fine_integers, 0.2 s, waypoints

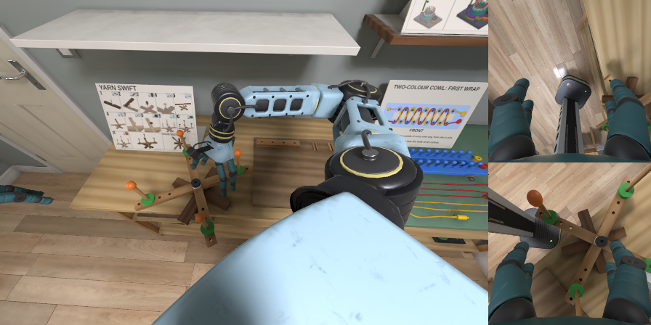R 353 -144 224, -5 38 -92, 99 10 -1, 112, tips 19 -67 131, 19 66 131, -19 66 131, -19 -66 131. L 505 258 290, -1 1 -100, 39 -92 -1, 112, tips 19 66 131, 19 -66 131, -19 -66 131, -19 66 131. Base. Head -42 55. Camera 108 -48 641, 43 -39 -82, -67 -75 0
35298,-14420,22366,-18892,-20956,-3690,11170,1861,-6653,13118,1857,6605,13097,-1857,6610,13130,-1857,-6582,13110,50506,25794,29037,-30685,-6245,74,11170,1857,6611,13104,1857,-6607,13105,-1857,-6607,13105,-1857,6611,13103,0,0,0,-7281,9526

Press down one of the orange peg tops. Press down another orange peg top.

37511,-16608,21379,-21448,-19979,-3015,11162,1860,-6650,13121,1857,6598,13103,-1857,6538,13102,-1857,-6577,13115,52594,18946,27374,-30348,-7992,18,11170,1857,6610,13104,1857,-6607,13105,-1857,-6607,13105,-1857,6614,13101,0,-1,-1,-7269,9522
